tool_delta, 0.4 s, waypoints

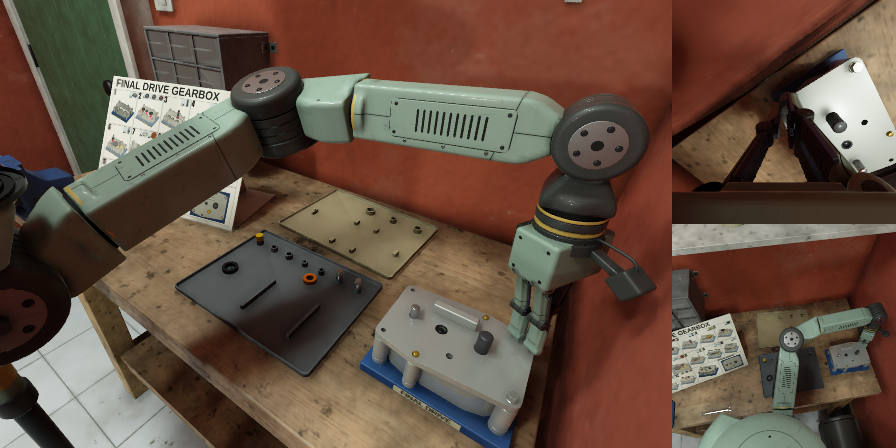R 261 337 290, 7 99 -7, -93 4 -37, 7. Base. Camera 432, 2 54 84, 100 -4 0

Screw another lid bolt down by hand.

R500501500500500524493 B500500500
